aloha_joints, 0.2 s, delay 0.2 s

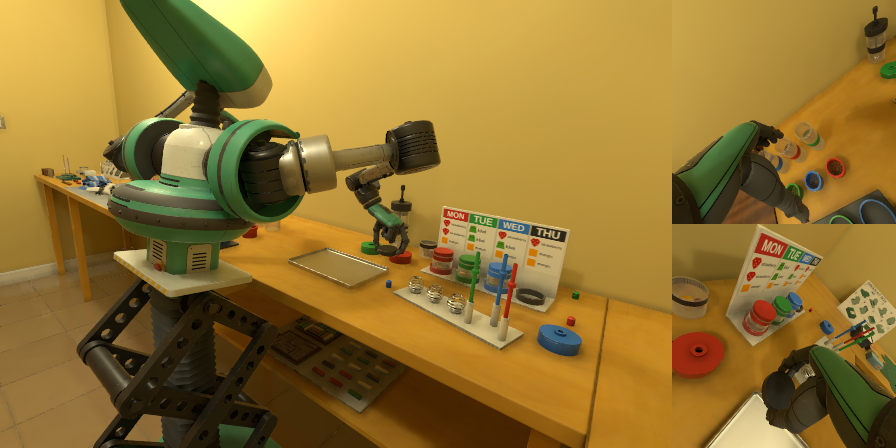R joints 115 41 -118 107 -106 99 -40, 493 -232 84, -1 0 -100, 23 -97 0, 52, tips 16 12 125, 25 78 126, 6 79 125, -10 42 56, -22 41 51. L joints -5 82 57 123 90 -99 26, 378 382 340, 0 0 -100, -100 0 0, 96, tips 15 12 123, 21 -106 124, 4 -106 125, -13 -107 122, -28 -104 102. Torso joints 233. Base. Camera -369 -735 408, 75 62 -25, 65 -76 5
[-0.086, 1.434, 1.002, 2.141, 1.565, -1.726, 0.459, 1.00, 0.015, 0.012, 0.123, 0.021, -0.106, 0.124, 0.004, -0.106, 0.125, -0.013, -0.107, 0.122, -0.028, -0.104, 0.102, 2.001, 0.715, -2.061, 1.863, -1.849, 1.724, -0.699, 0.54, 0.016, 0.012, 0.125, 0.025, 0.078, 0.126, 0.006, 0.079, 0.125, -0.010, 0.042, 0.056, -0.022, 0.041, 0.051, 0.233, 0.000, 0.000, 0.000]

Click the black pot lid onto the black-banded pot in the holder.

[-0.086, 1.434, 1.002, 2.141, 1.566, -1.726, 0.459, 1.00, 0.015, 0.012, 0.123, 0.021, -0.106, 0.124, 0.004, -0.106, 0.125, -0.013, -0.107, 0.122, -0.028, -0.104, 0.102, 1.966, 0.611, -2.047, 1.651, -1.947, 1.543, -1.025, 0.38, 0.019, 0.048, 0.115, 0.022, 0.060, 0.122, 0.006, 0.062, 0.121, -0.010, 0.042, 0.056, -0.021, 0.041, 0.051, 0.233, 0.000, 0.000, 0.000]
